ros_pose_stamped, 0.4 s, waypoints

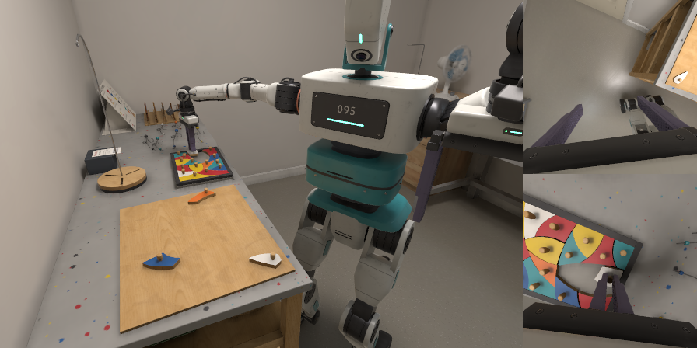R 59 -789 51, 0 0 -100, -31 -95 0, 13. L 409 318 311, 0 0 -100, 0 -100 0, 128. Base. Camera 850 295 573, -69 -57 -46, -63 78 -2
right_pose: {position: {x: 0.0592, y: -0.7891, z: 0.0512}, orientation: {x: -0.988, y: 0.155, z: 0.000, w: 0.000}}
right_gripper: {position: 0.0125}
left_pose: {position: {x: 0.4087, y: 0.3176, z: 0.3105}, orientation: {x: 1.000, y: 0.000, z: 0.000, w: 0.000}}
left_gripper: {position: 0.1280}
base: {forward: 0.0000, left: 0.0000, turn_left: 0.000}

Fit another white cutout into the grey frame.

right_pose: {position: {x: 0.0607, y: -0.7938, z: 0.0434}, orientation: {x: -0.988, y: 0.155, z: 0.000, w: 0.000}}
right_gripper: {position: 0.0000}
left_pose: {position: {x: 0.4089, y: 0.3173, z: 0.3106}, orientation: {x: 1.000, y: 0.001, z: 0.000, w: 0.000}}
